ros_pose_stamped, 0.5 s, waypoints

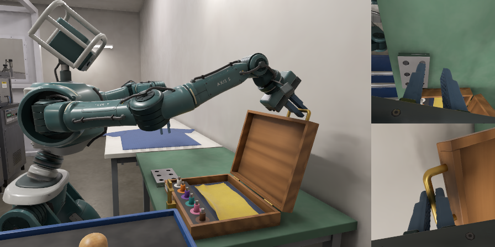R 766 -323 312, 79 10 -60, -60 -7 -80, 10. L 406 147 173, 14 -24 -96, 99 -2 15, 24. Base. Camera 307 -991 387, 17 97 -15, 99 -17 1
right_pose: {position: {x: 0.7657, y: -0.3235, z: 0.3122}, orientation: {x: -0.669, y: 0.595, z: -0.295, w: 0.333}}
right_gripper: {position: 0.0096}
left_pose: {position: {x: 0.4057, y: 0.1473, z: 0.1726}, orientation: {x: 0.712, y: 0.687, z: -0.033, w: 0.139}}
left_gripper: {position: 0.0242}
base: {forward: 0.0000, left: 0.0000, turn_left: 0.000}

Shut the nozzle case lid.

right_pose: {position: {x: 0.7123, y: -0.3292, z: 0.3229}, orientation: {x: -0.685, y: 0.602, z: -0.272, w: 0.307}}
right_gripper: {position: 0.0004}
left_pose: {position: {x: 0.4060, y: 0.1472, z: 0.1728}, orientation: {x: 0.712, y: 0.687, z: -0.033, w: 0.139}}
